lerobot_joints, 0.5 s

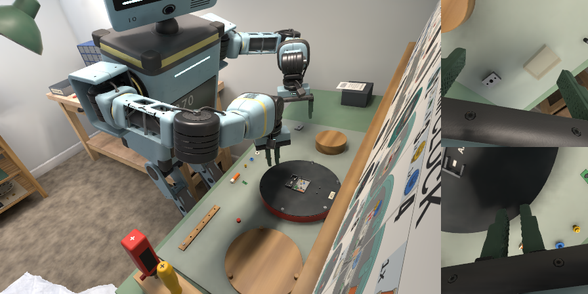R joints 104 8 -105 101 -96 75 -37, 378 25 78, 0 -1 -100, -76 -65 1, 15. L joints 82 59 -74 130 77 -93 6, 358 248 129, 1 -1 -100, -88 -47 0, 110. Torso joints 476. Base. Camera 722 -583 651, -56 60 -57, 80 58 -18
{"right_j1.pos": 103.6, "right_j2.pos": 8.2, "right_j3.pos": -105.5, "right_j4.pos": 100.7, "right_j5.pos": -96.3, "right_j6.pos": 75.4, "right_j7.pos": -36.6, "right_grip.pos": 14, "left_j1.pos": 82.3, "left_j2.pos": 59.5, "left_j3.pos": -73.8, "left_j4.pos": 130.0, "left_j5.pos": 76.9, "left_j6.pos": -93.2, "left_j7.pos": 6.3, "left_grip.pos": 100, "t1.pos": 476.1, "forward.pos": 0.0, "left.pos": 0.0, "turn_left.pos": 0.0}

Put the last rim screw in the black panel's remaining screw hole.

{"right_j1.pos": 107.5, "right_j2.pos": 28.2, "right_j3.pos": -109.3, "right_j4.pos": 121.5, "right_j5.pos": -99.6, "right_j6.pos": 73.9, "right_j7.pos": -35.8, "right_grip.pos": 17, "left_j1.pos": 82.5, "left_j2.pos": 59.5, "left_j3.pos": -73.7, "left_j4.pos": 130.1, "left_j5.pos": 77.0, "left_j6.pos": -93.4, "left_j7.pos": 6.4, "left_grip.pos": 100, "t1.pos": 475.4, "forward.pos": 0.0, "left.pos": 0.0, "turn_left.pos": 0.0}
